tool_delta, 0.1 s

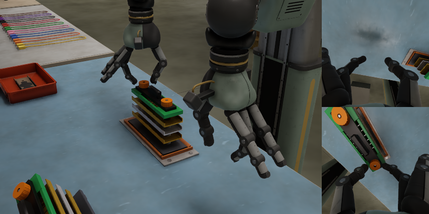R -50 340 857, 0 100 0, -100 0 -3, 33, tips 0 -26 145, 23 100 132, 0 24 147, -23 102 129. L 104 340 528, 0 100 0, -64 0 77, 44, tips 0 32 145, 23 -103 129, 0 -30 147, -23 -101 131. Base. Camera 488, -1 45 90, 100 1 0

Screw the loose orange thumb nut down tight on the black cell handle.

R500499506500501446499t500500500i500504496m500500500r500499500 L500500500500500500501t500500500i500500500m500500500r500498498 B500500500
